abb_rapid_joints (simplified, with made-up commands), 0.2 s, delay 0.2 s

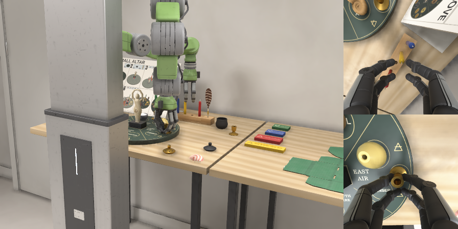R joints -31 -50 68 76 142 115 -97, 309 -63 40, 0 0 -100, 0 -100 0, 13, tips 19 -20 147, 18 9 146, -18 8 146, -18 -6 147. L joints -22 37 26 28 37 -112 -92, 615 -17 111, 0 0 -100, 87 50 0, 22, tips 18 18 147, 18 -20 147, -18 -19 147, -18 20 147. Torso joints 780. Base. Camera -1116 -900 563, 84 48 -27, 50 -87 1
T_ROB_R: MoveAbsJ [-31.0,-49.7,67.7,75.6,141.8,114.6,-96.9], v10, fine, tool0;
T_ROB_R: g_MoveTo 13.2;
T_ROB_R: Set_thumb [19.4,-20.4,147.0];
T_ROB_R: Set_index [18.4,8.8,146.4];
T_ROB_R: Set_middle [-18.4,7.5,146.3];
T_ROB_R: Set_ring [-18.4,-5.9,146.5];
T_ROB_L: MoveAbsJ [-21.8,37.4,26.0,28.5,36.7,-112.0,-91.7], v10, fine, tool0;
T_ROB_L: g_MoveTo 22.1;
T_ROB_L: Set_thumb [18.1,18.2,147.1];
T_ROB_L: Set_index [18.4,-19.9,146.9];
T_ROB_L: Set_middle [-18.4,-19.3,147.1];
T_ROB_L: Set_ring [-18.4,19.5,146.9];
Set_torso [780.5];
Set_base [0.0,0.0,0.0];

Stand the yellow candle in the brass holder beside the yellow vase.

T_ROB_R: MoveAbsJ [-31.1,-50.8,69.3,76.4,140.9,116.6,-97.9], v50, fine, tool0;
T_ROB_R: g_MoveTo 31.6;
T_ROB_R: Set_thumb [19.0,-29.2,146.8];
T_ROB_R: Set_index [18.4,24.0,146.3];
T_ROB_R: Set_middle [-18.4,21.4,146.0];
T_ROB_R: Set_ring [-18.4,-19.6,146.2];
T_ROB_L: MoveAbsJ [-21.7,37.8,24.1,28.4,35.4,-109.5,-93.0], v40, fine, tool0;
T_ROB_L: g_MoveTo 0.0;
T_ROB_L: Set_thumb [18.1,10.1,146.9];
T_ROB_L: Set_index [18.4,-10.2,146.8];
T_ROB_L: Set_middle [-18.4,-10.5,146.9];
T_ROB_L: Set_ring [-18.4,10.9,146.8];
